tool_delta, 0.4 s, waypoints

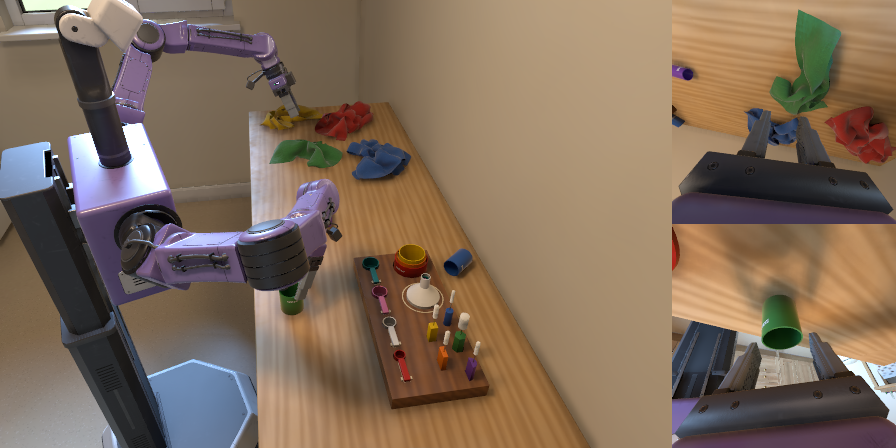R -109 770 771, -33 86 -38, 76 0 -65, 68. L -137 666 1455, 40 91 -14, 1 15 99, 37. Base. Camera 844, 0 61 79, 100 0 0

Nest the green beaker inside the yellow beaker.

R503500506500500500500 L500500500 B500500500
